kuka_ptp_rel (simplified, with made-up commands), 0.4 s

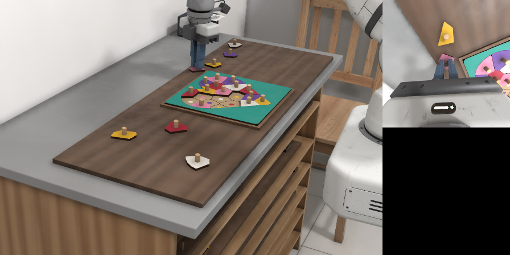R joints 31 56 72 0 51 83, 630 -348 31, 0 0 -100, -91 41 0, 10. Torso joints 442. Camera 41 1165 617, 33 -84 -44, -92 -39 4

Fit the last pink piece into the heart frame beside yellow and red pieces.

PTP_REL {A1 0.07, A2 -0.55, A3 0.07, A4 -0.01, A5 0.50, A6 -0.06}
GRIP(7.1)
